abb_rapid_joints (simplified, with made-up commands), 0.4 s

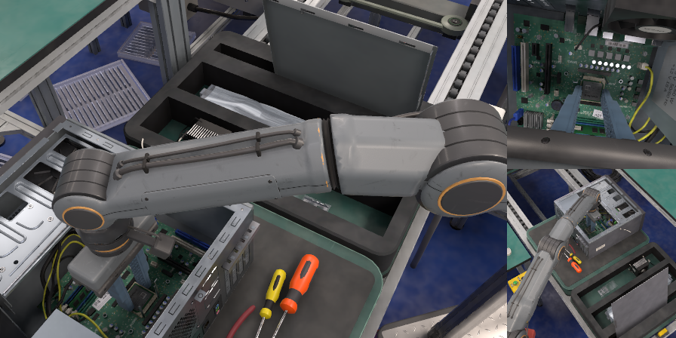R joints 15 67 37 0 77 30, 853 -211 101, 0 1 -100, 71 71 0, 34. Torso joints 564. Camera 760 188 870, -16 -60 -78, -97 26 0
MoveAbsJ [15.1,66.8,36.6,0.3,76.9,29.7], v10, fine, tool0;
g_MoveTo 34.0;
Set_torso [564.0];

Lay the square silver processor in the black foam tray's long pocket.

MoveAbsJ [15.1,66.9,36.9,0.3,76.4,29.7], v10, fine, tool0;
